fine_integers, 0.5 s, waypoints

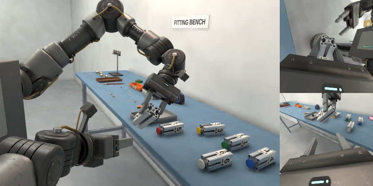R 443 172 137, 16 94 -29, 97 -11 21, 64. L 484 314 171, -19 -70 -69, -77 -33 54, 40. Camera 692 -336 419, -34 91 -26, 94 35 2
44335,17227,13691,-14488,-15143,-12955,6390,48365,31441,17098,20663,-11109,2309,3984

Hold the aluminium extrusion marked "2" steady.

44798,19965,14091,-13782,-10268,-12562,6390,45895,24951,17298,15088,-16534,6460,30
